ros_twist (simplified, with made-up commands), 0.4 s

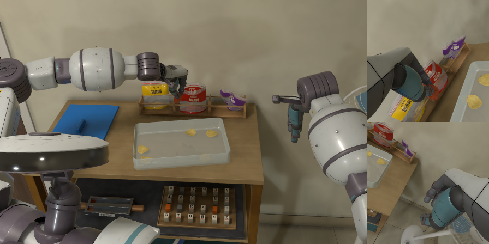R 740 -424 227, 0 0 -100, 98 20 0, 31, tips 22 32 153, 30 84 155, 6 83 154. L 923 48 175, 26 7 -96, -93 27 -24, 0, tips 22 -48 153, 25 -65 155, 9 -55 82. Camera -256 -485 947, 75 33 -58, 38 -93 -4

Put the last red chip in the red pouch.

right_twist: {linear: {x: 0.000, y: 0.000, z: 0.000}, angular: {x: 0.00, y: 0.00, z: 0.00}}
right_gripper: {position: 0.031}
right_thumb: {thumb_x: 0.000, thumb_y: 0.000, thumb_z: 0.000}
right_index: {index_x: 0.000, index_y: 0.000, index_z: 0.000}
right_middle: {middle_x: 0.000, middle_y: 0.000, middle_z: 0.000}
left_twist: {linear: {x: 0.159, y: -0.005, z: 0.064}, angular: {x: -0.26, y: -0.20, z: 0.52}}
left_gripper: {position: 0.000}
left_thumb: {thumb_x: 0.000, thumb_y: 0.000, thumb_z: 0.000}
left_index: {index_x: 0.000, index_y: 0.000, index_z: 0.000}
left_middle: {middle_x: 0.000, middle_y: 0.000, middle_z: 0.000}
